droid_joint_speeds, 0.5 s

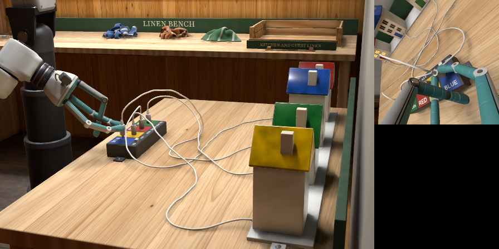R joints -10 78 -67 126 -58 -46 -69, 341 -244 76, 77 21 -60, -57 -20 -80, 36, tips 0 53 154, 11 1 196, -10 1 195. Torso joints 530. Base. Camera 773 -1352 446, -22 93 -30, 97 22 -3

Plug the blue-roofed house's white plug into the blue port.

[0.00, 0.00, 0.00, 0.00, 0.01, 0.00, -0.01, 0.88, 0.000, 0.000, 0.000, 0.000, 0.000, 0.000, 0.000, 0.000, 0.000, 0.000, 0.000, 0.000, 0.000]
